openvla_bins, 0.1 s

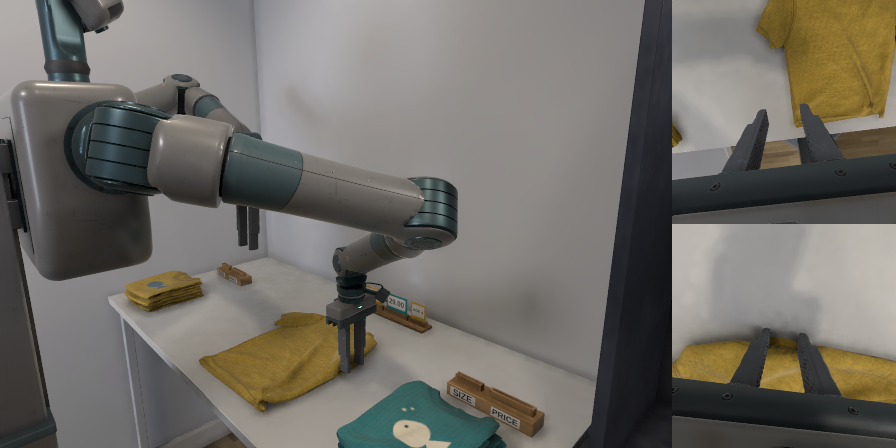R 40 337 1046, 2 98 22, -70 17 -70, 38. L -237 52 1163, -2 98 18, 67 15 -73, 44. Base. Camera 582, -2 -97 -22

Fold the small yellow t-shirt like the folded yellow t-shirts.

128 128 128 128 128 128 75 128 128 128 128 128 128 89 128 128 128
